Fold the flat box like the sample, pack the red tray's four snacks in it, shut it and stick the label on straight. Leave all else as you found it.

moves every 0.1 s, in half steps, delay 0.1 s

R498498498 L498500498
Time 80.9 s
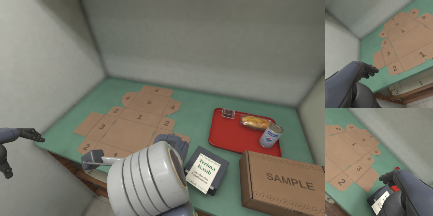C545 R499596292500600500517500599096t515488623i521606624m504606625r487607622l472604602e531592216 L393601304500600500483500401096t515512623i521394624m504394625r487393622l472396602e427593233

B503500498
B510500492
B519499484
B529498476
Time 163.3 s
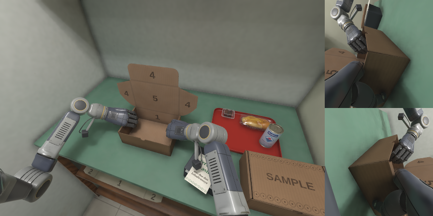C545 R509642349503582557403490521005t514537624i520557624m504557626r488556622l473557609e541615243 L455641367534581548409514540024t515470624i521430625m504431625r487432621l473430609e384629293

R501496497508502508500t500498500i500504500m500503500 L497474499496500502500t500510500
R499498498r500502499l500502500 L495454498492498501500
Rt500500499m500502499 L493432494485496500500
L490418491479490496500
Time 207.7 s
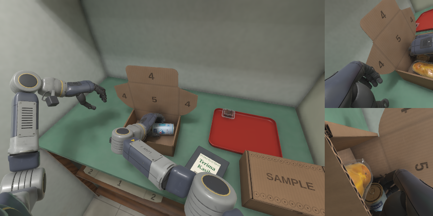C545 R488641358553581524501471596045t515515624i521576626m503575625r488570621l473571609e523598271 L428604365519597517428525436036t515479624i521428626m504428626r487427621l473425609e399611284

hold
Rt501521496i499488498m501494498r500498500
R503502497t500510499i499494499m501497499r500499500
Rt500499500i500501500m500500501r500501500
Rt500498500i500502500m500501501r500502500l500502500
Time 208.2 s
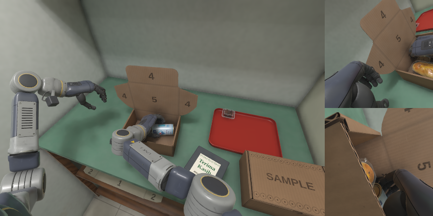C545 R488641357553581525501470596046t515515624i521576626m504576625r487571621l473571609e523598271 L428604365519597517428525436036t515479624i521428626m504428626r487427621l473425609e399611284

Rt500497500i500503500m500503500r500503500l500504500
Rt500497500i500503500m500503500r500504500l500505500
Rt500495500i500506500m500506500r500511500l500510500
Rt500497500m500505500
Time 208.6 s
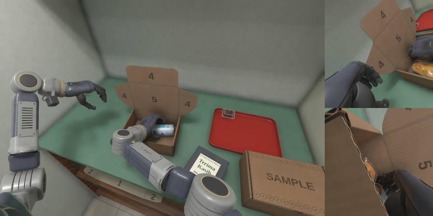C545 R488642357553581524501471596054t515511624i521580626m504579626r487575621l473576609e523598271 L428604365519597517428525436036t515479624i521428626m504428626r487427621l473425609e399611284

Rt500499500
Rt500501500l500504500
hold
R501480498
R501452498e507480513
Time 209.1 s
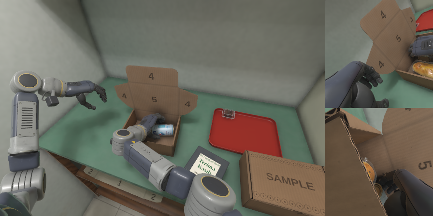C545 R488642357553581524501471596059t515510624i521584626m504584626r487584621l473586609e524598271 L428604365519597517428525436036t515479624i521428626m504428626r487427621l473425609e399611284

R500428494
R499414488
R513412478499502502500
R539420468498504507500
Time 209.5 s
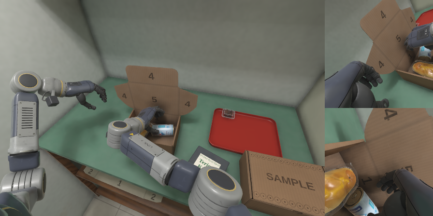C545 R488628357553581525501470596059t515510624i521584626m504584626r487584621l473586609e526594274 L428604365519597517428525436036t515479624i521428626m504428626r487427621l473425609e399611284

R569440462497504511500
R594468462497506513500e591522494
R604484462495508514500e593526485
R606488461494508516500e589530476
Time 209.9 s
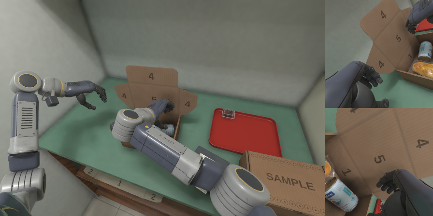C545 R504615348546586521507473596059t515510624i521584626m504584626r487584621l473586609e548597273 L428604365519597517428525436036t515479624i521428626m504428626r487427621l473425609e399611284

R605490466496508517500e582530467
R607490473496508516500
R608492494496508516500
R605498517496508517500
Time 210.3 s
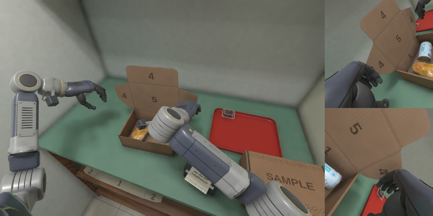C545 R524613342537591517515477596059t515510624i521584626m504584626r487584621l473586609e561602267 L428604365519597517428525436036t515479624i521428626m504428626r487427621l473425609e399611284

R597504542496508517500
R587506561498506517500e528486497
R581506570500506516500e520478505
R580508573499506515500i500499500e511474512
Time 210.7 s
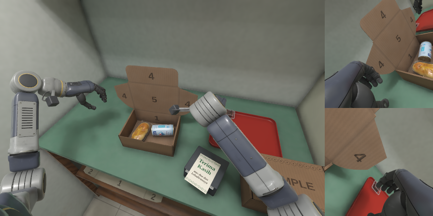C545 R545614350525596512523482596059t515510624i521584626m504584626r487584621l473586609e570603263 L428604365519597517428525436036t515479624i521428626m504428626r487427621l473425609e399611284

R578508573501506514500e504470517
R578508575501506514500e499462523
R576508574501506514500
R573506570501506514500
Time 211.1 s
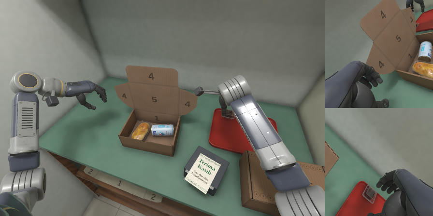C545 R562616367514598510529486595059t515510624i521583626m504584626r487584621l473586609e572596267 L428604365519597517428525436036t515479624i521428626m504428626r487427621l473425609e399611284

R564506560501506514500
R551504547500504510500
R532502531501502506500
R513500511
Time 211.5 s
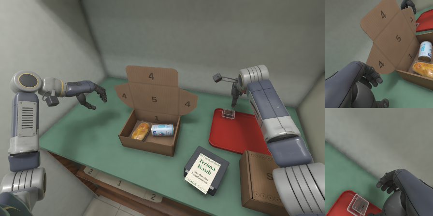C545 R577618382504600509534490593059t515510624i521583626m504584626r487584621l473586609e567581275 L428604365519597517428525436036t515479624i521428626m504428626r487427621l473425609e399611283

hold
hold
hold
hold
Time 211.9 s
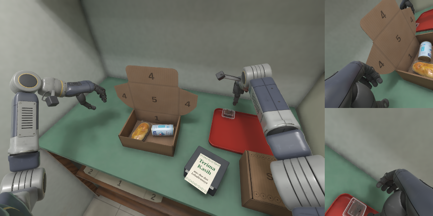C545 R578618383503599510534490593059t515510624i521583626m504584626r487584621l473586609e567581275 L428604365519597517428525436036t515479624i521428626m504428626r487427621l473425609e399611283

R501522496t500493500i500508500m500507500r500508500l500507499
R500548494500498500500
R500564492
R500566492500498500500
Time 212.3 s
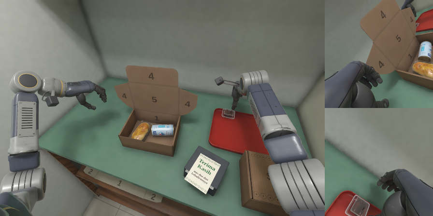C545 R578625382503599510534490594071t514504625i521590626m504590626r487591621l473592608e566584274 L428604365519597517428525436036t515479624i521428626m504428626r487427621l473425609e399611283

R500562494
R501552496
R501546496
R501540496
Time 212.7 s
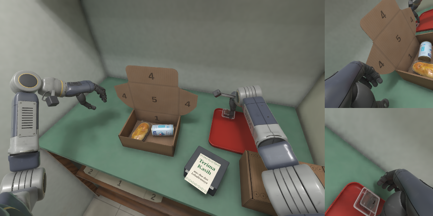C545 R578638382503600509533490594073t515503624i521591626m504591626r487592621l473593608e564588273 L428604365519597517428525436036t515479624i521428626m504428626r487427621l473425609e399611283

R501522496
hold
R499498494
hold
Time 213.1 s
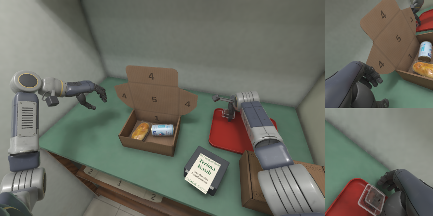C545 R578643382503599509533490594073t515503624i521591626m504591626r487592621l473593608e563589274 L428604365519597517428525436036t515479624i521428626m504428626r487427621l473425609e399611283

R501498496
hold
hold
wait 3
R500496494
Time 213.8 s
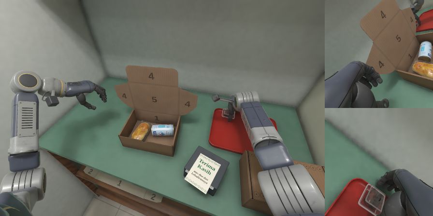C545 R578643382503599509533490594073t515503624i521591626m504591626r487592621l473593608e563589274 L428604365519597517428525436036t515479624i521428626m504428626r487427621l473425609e399611283

hold
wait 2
Rt500508500i500493500m500492500r500491500l500489501
Rt500512500i500489500m500488500r500487500l500485501
Rt500511500i500489500m500488500r500488500l500487500
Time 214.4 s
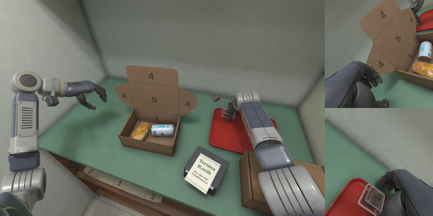C545 R578643382504599509533490594069t515505625i521589626m504589626r487589621l473589609e563590273 L428604365519597517428525436036t515479624i521428626m504428626r487427621l473425609e399611283

Rt500510500i500489500m500487500r500488500l500488500
Rt500498500i500488500m500487500r500488500l500489500
Rt501499500i500499500m500499499r500495500l500499500
Rt501506499i500500499m501501498
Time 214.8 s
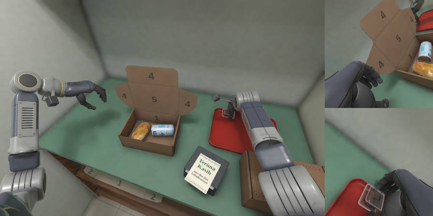C545 R578642382504599510533490594049t514512625i521576626m503575627r487572621l473571609e563590273 L428604365519597517428525436036t515479624i521428626m504428626r487427621l473425609e399611283

hold
Rt500509500i500498500m500498500r500499500l500499500
Rt500507500
R501486496i500496500
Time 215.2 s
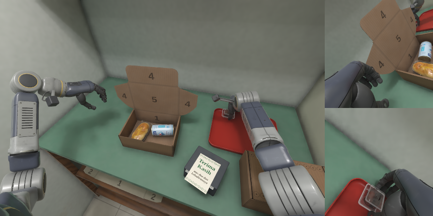C545 R578643382504599509533490594048t515514624i521577625m504577625r487571621l473573609e563590273 L428604365519597517428525436036t515479624i521428626m504428626r487427621l473425609e399611283

R501464496
R501440496
R501420496
R496410491502496500500e522480499
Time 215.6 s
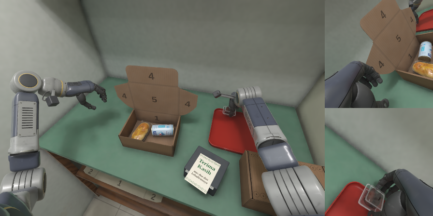C545 R578636382504599510533490594047t515514625i521577626m504577626r487570621l473572609e565589273 L428604365519597517428525436036t515479624i521428626m504428626r487427621l473425609e399611283

R485406483502490500500
R469422468500480500500
R448444449502468500500
R436470433504460499500
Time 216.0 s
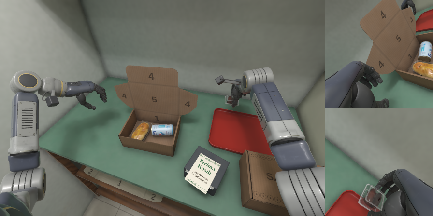C545 R574617378503599511525489596047t515514625i521577626m504577626r487570621l473572609e571588271 L428604365519597517428525436036t515479624i521428626m504428626r487427621l473425609e399611283

R428486427504456499500
R426494428504454499500e518544465
R427496430504454499500e515536468
R426496428502454500500
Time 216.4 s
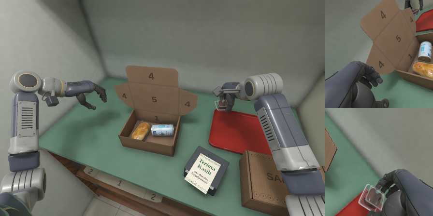C545 R558612364501599515493485599047t515514625i521577626m504577626r487570621l473572609e576599262 L428604365519597517428525436036t515479624i521428626m504428626r487427621l473425609e399611284

R426496428502454500500
R423496431504454499500
R422496435504454499500
R416498445502452500500
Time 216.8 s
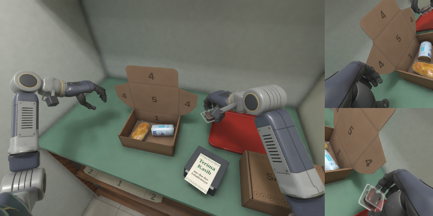C545 R542611349497598518460482590047t515514625i521577626m504577626r487570621l473572609e577607256 L428604365519597517428525436036t515479624i521428626m504428626r487427621l473425609e399611284

R409502459501450498500
R403506477504452499500
R402508496504454499500e475484531
R402510506504454499500
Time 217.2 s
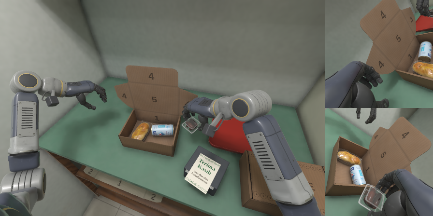C545 R521611340492598518430481569047t515514625i521577626m504577626r487570621l473572609e573608257 L428604365519597517428525436036t515479624i521428626m504428626r487427621l473425609e399611284

R402508512504456499500
R402512514504458499500
R404516512504458499500
R421534505504464499500
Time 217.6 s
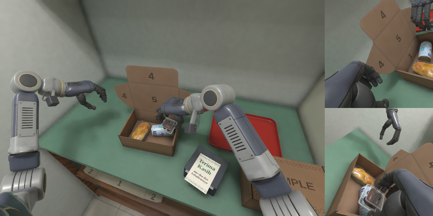C545 R499614343487598517410481540047t515514625i521577626m504577626r487570621l473572609e564602266 L428604365519597517428525436036t515479624i521428626m504428626r487427621l473425609e399611284

R448562497504476501500
R475578490502488501500
R493572487
R501558489
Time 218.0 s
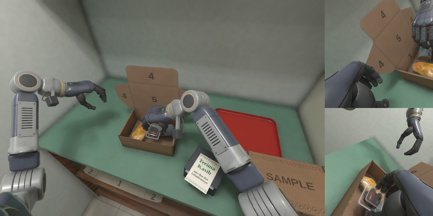C545 R486626343484598516404481521047t515514625i521577626m504577626r487570621l473572609e555603268 L428604365519597517428525436036t515479624i521428626m504428626r487427621l473425609e399611284

R502546493e501514489
R501538498
R501534498
R501526498
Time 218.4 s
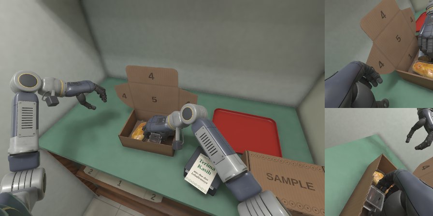C545 R486638343484597516404481521047t515514625i521577626m504577626r487570621l473572609e555608265 L428604365519597517428525436036t515479624i521428626m504428626r487427621l473425609e399611284

R501512498
hold
hold
hold
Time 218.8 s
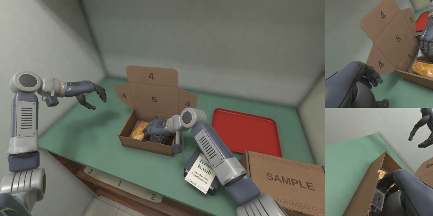C545 R486641342484597517404480521047t515514625i521577626m504577626r487570621l473572609e555609264 L428604365519597517428525436036t515479624i521428626m504428626r487427621l473425609e399611284

Rt499503500i500498500m500499500
R501500498t500499500i500499500m500499500
R501498498t500499500i500502500m500502500r500502500l500502500
R502492500t500497500i500503500m500503500r500503500l500503500 L503494497500498500500
R501470498t500496500i500505500m500505500r500505500l500505500 L517476492500492498500
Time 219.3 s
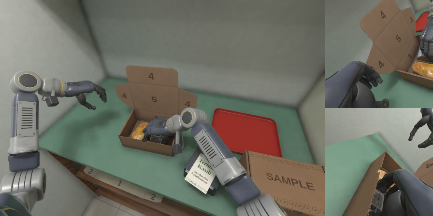C545 R486641342484597517404481521049t515513625i521577626m504577626r487570621l474572609e555609264 L428604365519597517428525436036t515479624i521428626m504428626r487427621l473425609e399611284

R501444498t500493500i500509500m500508500r500509500l500512500 L533454484501484496500
R502424501m500508500r500514500l499514500 L550434475500478494500
R505414505t500497500 L557422473500472494500
R519412503497510503500m500502500r500507500 L559418473500470494500
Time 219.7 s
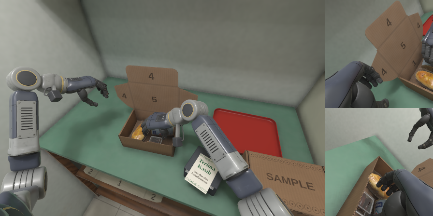C545 R486630343484597516404481521064t515507625i522586626m504585626r487581621l473585609e556605267 L435596362520596519436527428036t515479624i521428626m504428626r487427621l473425609e400610285

R539418499491522506500e531476507 L562416474498470492500
R567438487484538510500t501501500 L566418475498470490500
R587460478479550515500 L569422481498470492500
R597472474478556518500 L576432498497474495500e519432561
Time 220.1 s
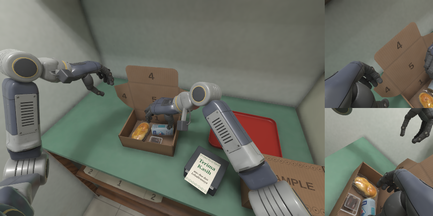C545 R497612342481598511413478544066t515506625i522587626m504587626r487587621l473589609e565603265 L450575357520595523459530414036t515479624i521428626m504428626r487427621l473425609e402599297

R597474474477556516500 L582444517495480495500e530426563
R595476474477556516500 L585462536493486498500
R592476479478556518500 L585476551493490498500
R582476492481554521500 L586482555494492500500
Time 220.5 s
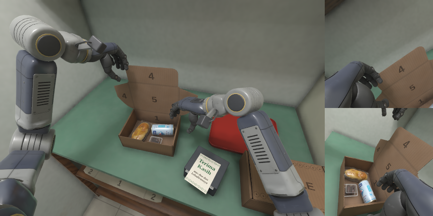C545 R515607337473596506438478576065t515507625i522587626m504587626r487587621l473589609e572608258 L466565361519596522471527408036t515479624i521428626m504428626r487427621l473425609e408587307

R572476507484552527500 L581486552492494500500
R556476527489550532500 L566488543494496500500
R542478543494548534500 L549490531496496501500
R531480550497546536500 L525494517
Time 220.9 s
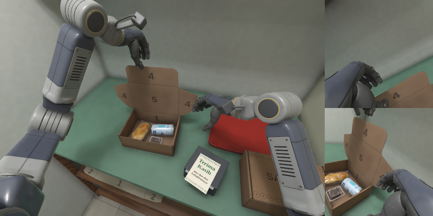C545 R531602339456590509478480596065t515507625i522587626m504587626r487587621l473589609e575612252 L483562372518597517476521405036t515479624i521428626m504428626r487427621l473425609e422577316

R528480553499546537500
R528480553500544535500e488506503 L499500496501500498500
R525482551500542533500e489502505
R521486542501536529500
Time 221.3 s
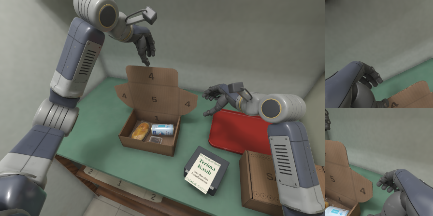C545 R537597352439575526518481597065t515507625i522587626m504587626r487587621l473589609e573613252 L486562374518597516477520405036t515479624i521428626m504428626r487427621l473425609e425576317

R515490527501526522500
R509494512501514512500
L500498498
R500498498
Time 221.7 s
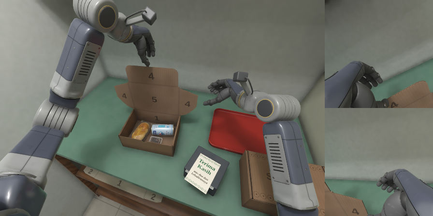C545 R541595360434564539540486591065t515507625i522587626m504587626r487587621l473589609e570614253 L487562374518597517477521405036t515479624i521428626m504428626r487427621l473425609e424576317

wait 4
R500500498
hold
hold
R500498498
hold
L499506494502500500500t500495500i500506500m500506500r500505500l500505500
L498520492506500499500
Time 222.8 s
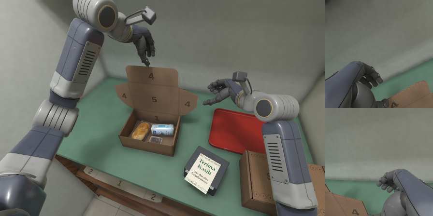C545 R540595360434564539540486591065t515507625i522587626m504587626r487587621l473589609e570614253 L486562375518597517477521405036t515479624i521428626m504428626r487427621l473425609e424576317

L498532490508500498500i500507500m500506500r500505500l500505500
L498536490508500498500t500496500i500507500m500506500r500505500l500505500e484536485
L500534490508500498500i500506500m500506500r500505500l500505500
L498530490508498498500t499496500i500507499m500506499r500505500l500505500
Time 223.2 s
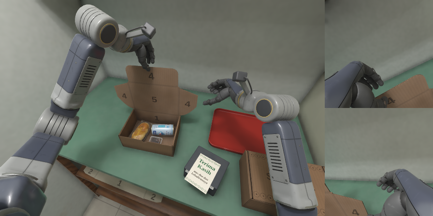C545 R540595360434564539540486591065t515507625i522587626m504587626r487587621l473589609e570614253 L486568373520596521477526406023t516473624i521436626m504435626r487433621l473431609e421583314

L500522492t499496500i500507499m500506499r500505500l500505500
L501510496t500496500i500506500m500505500r500505500l500505500
Lt500496500i500504500m500504500r500505500l500505500
L499498496t500495500i500505500m500505500r500505500l500505500
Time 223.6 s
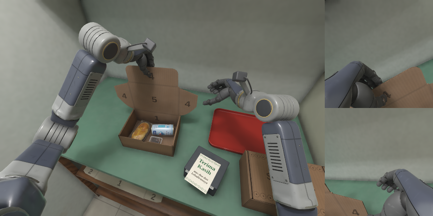C545 R540595360434564539540486591065t515507625i522587626m504587626r487587621l473589609e570614253 L486573372520595525478529407010t515468624i521444625m504443625r487440622l473438609e420588312

Lt500495500m500505500r500505500l500505500
Lt500495500m500504500r500505500l500505500
Lt500495500r500504500l500504500
Lt500496499i500503499m500501499r500507500l500507500
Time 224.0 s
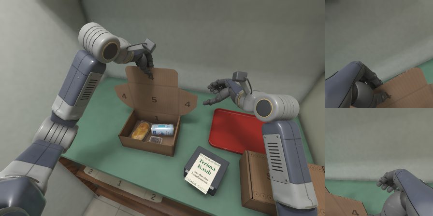C545 R540595360434564539540486591065t515507625i522587626m504587626r487587621l473589609e570614253 L486573372520595525478529407000t515464625i521448626m504448626r487446622l473444609e420588312

Lt501491497i500506498m500502499
Lt501486494i500508497m500503498r501503499l501502499
L499502494508500498500t502484494r501503499l501502499
L496504484520500497500l501502499
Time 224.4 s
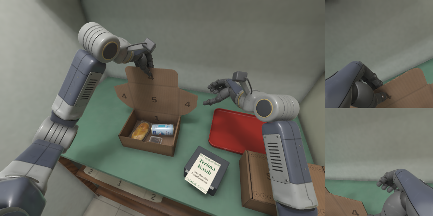C545 R540595360434564539540486591065t515507625i522587626m504587626r487587621l473589609e570614253 L486573372520595524478529407000t515464625i521450625m504450625r487451622l472449610e420588312

L493510473532500494500t501486495l501501499
L491516465541500490500l501502499
L491530463543498489500r501504498e477598425
L494546467539498490500l501501500e486604409
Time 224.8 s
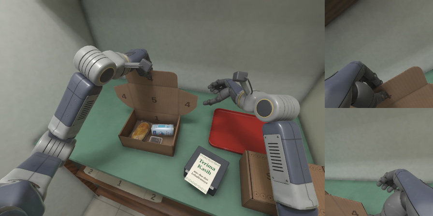C545 R540595360434564539540486591065t515507625i522587626m504587626r487587621l473589609e570614253 L485574368525586545479550416000t516462624i522450625m504449624r487450623l472448609e415600304

L496556474533500490500e500602399
L498556484527500491500e511592396
L500542490519500495500
L500524494
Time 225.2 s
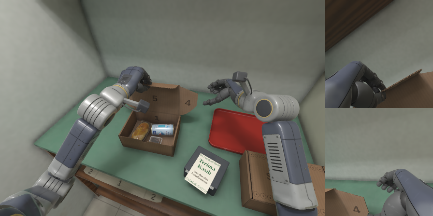C545 R540595360434564539540486591065t515507625i522587626m504587626r487587621l473589609e570614253 L483583363530567568484573434000t515464624i522450625m504448625r487449623l473449609e415623280

hold
hold
hold
Rt500507500i499494500m500491500r500491500l500491500 L501522496494500500500t500493498i499503499m500502499r500503499
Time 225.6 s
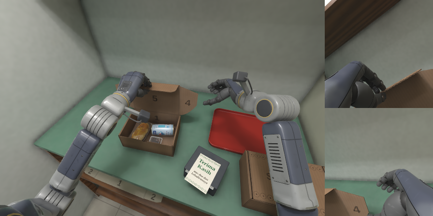C545 R540595360434564539540486591065t515507625i522587626m504587626r487587621l473589609e570614253 L483584362530565570484576437000t515464624i522450625m504447625r487449623l473449609e415624279

Rt500511500i499490500m500488500r500488500l500487500 L500534490489500499500t500499500i500501500m500501500r500501500
Rt500510499i500490499m500487499r500488500l500489500 L500540490t500501500i500499500m500499500r500499500l500498500
Rt500508499m500494499r500495500 L500542494490500500500t501499499i500498499m500499499r501499499l500497500
Rt500503500i500495500m500497500r500497500 L501542498t501497498i500495500m500500498r501500498l500495500
